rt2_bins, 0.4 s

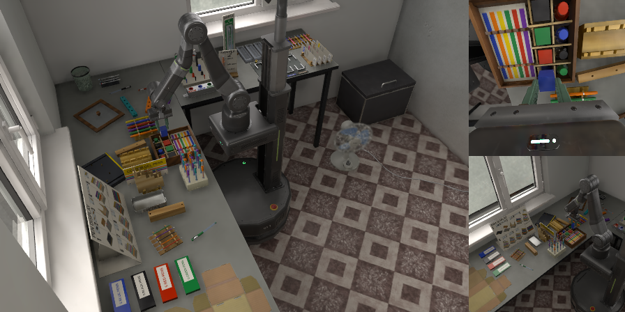R 419 -95 114, 0 0 -100, 100 -7 0, 33. Base. Camera 735 1463 1514, -28 -63 -72, -90 43 -2

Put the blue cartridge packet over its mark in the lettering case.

0 128 128 113 128 128 128 185 128 128 128
